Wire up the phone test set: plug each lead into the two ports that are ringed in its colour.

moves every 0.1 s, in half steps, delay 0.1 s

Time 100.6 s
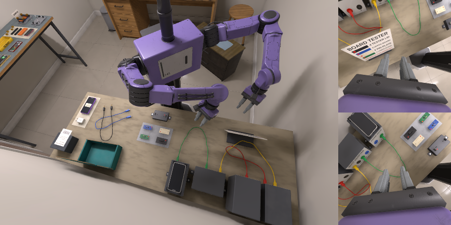C563 R518697329465590475442500581032e461621334 L578698344466590472438500578032e616640445

B507499418
B507499416
R497500500 B507499414
B507498412
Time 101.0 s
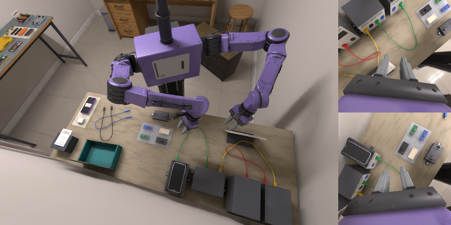C563 R493697320460590484463500593032e439621338 L555698321460590482458500591032e616640410

B507498412
B507498411
B507498411
B507498410
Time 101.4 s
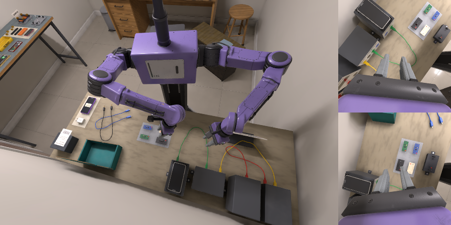C563 R464697318457590495488500599032e417621349 L524698302457590492483500599032e606640373

B507498410
B507498410
B507498411
B507498412
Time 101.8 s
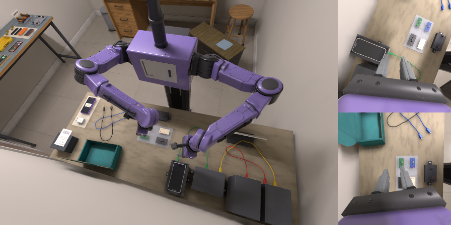C563 R432697324458590508518500598032e394621370 L485698292456590505512500599032e581640332

B507498414
B506498415
B506498417
B506497418
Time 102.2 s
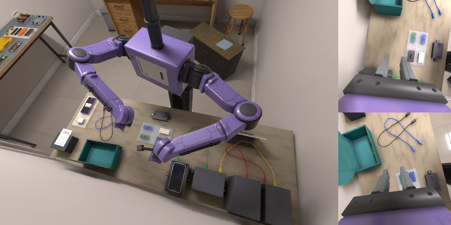C563 R408697336461590518541500591032e382621390 L451698292459590516536500593032e553640307

B506497421
B506497425
B506497428
B505497431
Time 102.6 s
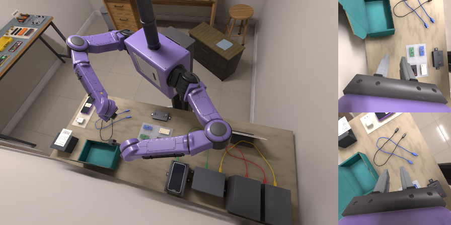C563 R391697350465590525558500581032e376621406 L424698298463590524554500584032e532640295

B505497435
B505497438
B505497442
L500500500 B504497447
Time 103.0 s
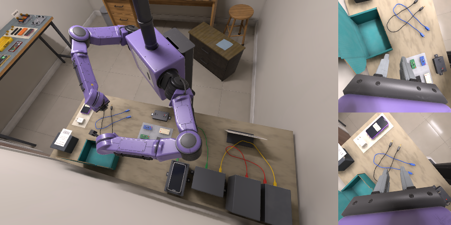C563 R376697368471590532574500568032e373621428 L398698311469590531570500571032e499640284

B504497451
B504497456
R501498498 B503497461
B502497466
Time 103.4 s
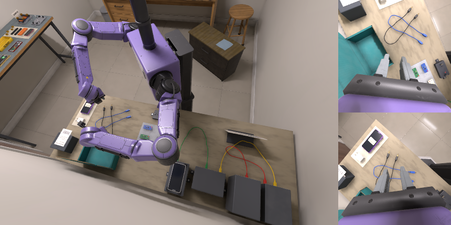C563 R370697379475590535581500558032e374621438 L385698320472590534578500563032e484640282

L501500498 B502497470
B502497474
B501497481
L501500498 B500497487
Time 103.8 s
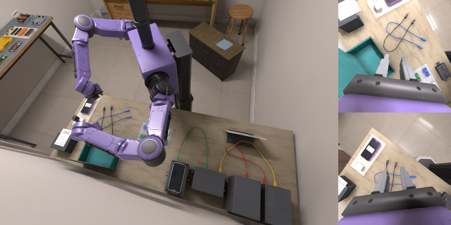C563 R366697387478590537586500552032e375621446 L376698327475590536583500556032e471640281

R502500497 B499497492
L504498498
hold
hold
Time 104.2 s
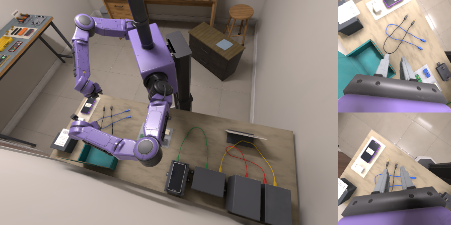C563 R365697389479590537586500550032e375621448 L375698328476590537584500555032e467641281

hold
R493516503500506500500 L483510503500508500500 B500500500
R486536502500514500500 L468520504500516500500
R474562501500526500500 L445536507500526500500
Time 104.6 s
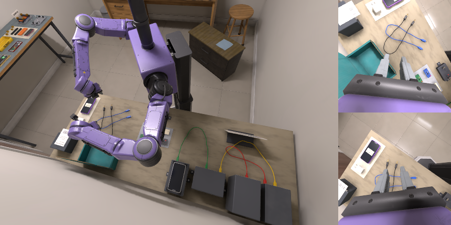C563 R365698389479590538587500549032e375622448 L373698328476590537585500553032e466640281

R466582500498532499500 L431546507500532500500
R464592501498538499500 L421550510500536500500
R467596501497540500500 L420552512500538500500
R484592491499542502500 L419548513498538499500
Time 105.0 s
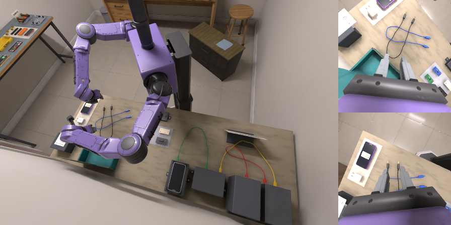C563 R359714389489591541596499528032e372634444 L361707329486590542594499533032e448640286

R504590481499540502500 L423542514497534500500
R515592479500528500500 L435530512497528500500
R514592483500516500500 L453518510497520500500
R510580493 L473508507499512502500
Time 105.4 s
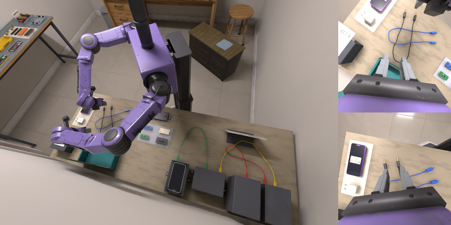C563 R360730386496590543600500509032e372646439 L349713331494590542599499515032e432643294

R507560497
R503536500
hold
hold
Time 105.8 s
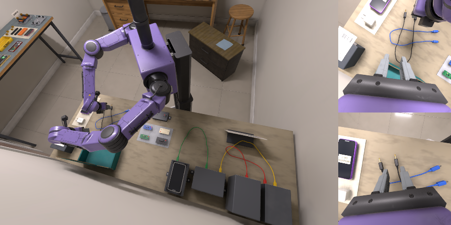C563 R360738386497590543600500508032e373652437 L347713332495590542599500513032e430643295

hold
hold
R503514510
R507530517499498502500
R510546524
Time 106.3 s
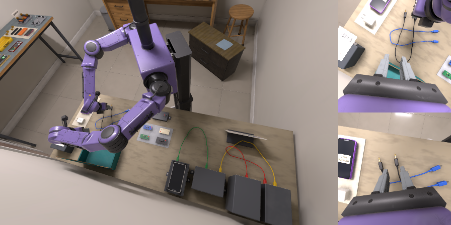C563 R360738386496590542600500509032e372652437 L347713332494590542599500513032e431643295

R507550527497498500500
R505550528498498499500
R501546526
R502538518
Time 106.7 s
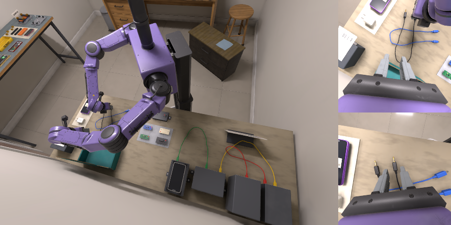C563 R362747390496591541600500510032e371656440 L347713332494590542599500513032e431643295

R499528512
R499516504
hold
R500502500500500500468
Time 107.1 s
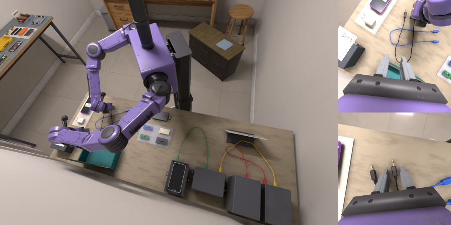C563 R362752392496591542599500510032e371659442 L347713332494590542599500513032e431643295

hold
hold
hold
hold
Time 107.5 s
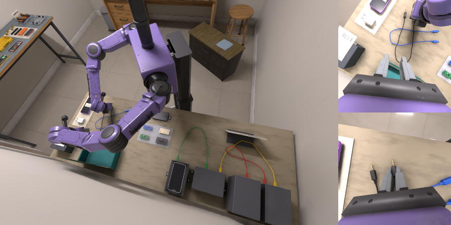C563 R362752392496591542599500510012e371659441 L347713332494590542599500513032e431643295

hold
R500486500 L499508519
R502468501 L499518539
R512448501499498502500 L500532569
R528440505499494502500 L501540587
R552452510497490500500 L502546603
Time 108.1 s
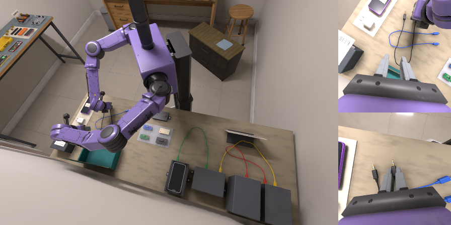C563 R363746392495591541599500511012e370654444 L347717339495591542599500513032e428645297

R571472514498488499500 L503548608499498502500
R583492515498486499500 L502550610
R585500515498486499500 L502548610
R581504514497486498500 L502550610500498500500
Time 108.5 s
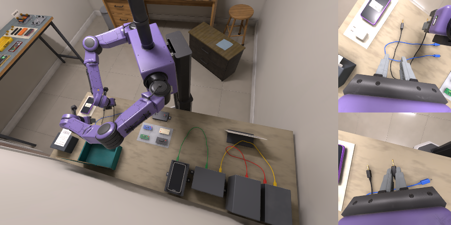C563 R374742395492592539598501518012e369651446 L347725358494591541599500514032e422648303

R574504514497488498500 L502548610
R558504512498490499500 L503548606
R543502509498492499500e502494494 L500544599
R524502505e502498494 L500536579
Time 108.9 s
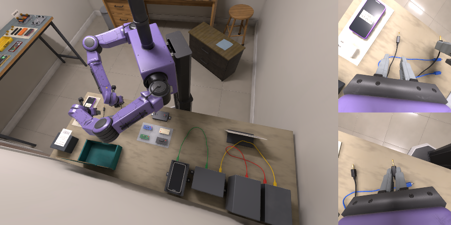C563 R386742397490592537597501525012e369651446 L348734376494591541599500515032e415652311

R512500501e502496494 L501526557
L502514531
L501506513
hold
